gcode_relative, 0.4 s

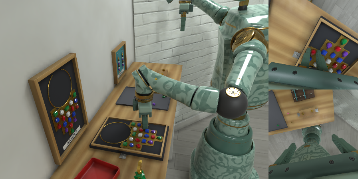R 333 -100 300, 0 0 -100, 0 -100 0, 110. L 439 443 29, -1 1 -100, -25 97 1, 18. Base. Camera 301 1080 558, 23 -84 -49, -97 -25 -4

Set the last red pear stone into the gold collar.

T2 G91 G1 X0.1 Y-0.7 Z11.6 A0.0 B0.0 C0.0 S18.1
